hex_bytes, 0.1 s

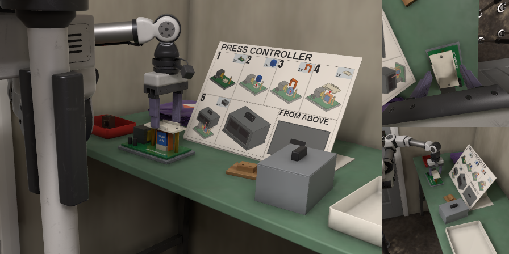R -50 302 1134, 1 100 1, -63 1 -77, 67. Base. Camera 394, 1 27 96, 100 -4 0

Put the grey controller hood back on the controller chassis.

8EF7FB79F7E87F48FD63D800800800
